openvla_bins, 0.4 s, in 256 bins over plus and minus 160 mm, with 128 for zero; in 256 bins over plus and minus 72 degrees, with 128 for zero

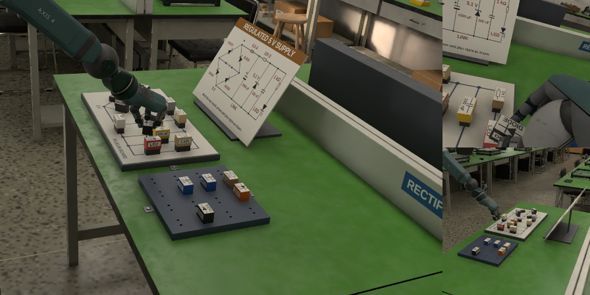R -182 -58 1370, -17 62 76, 99 9 15, 8, tips 15 31 124, 16 62 125, 6 45 63. Base. Camera 664, 10 -89 -44

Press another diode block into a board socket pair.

128 128 128 128 128 128 0 128 128 128 128 128 128 128 128 128 231 123 117
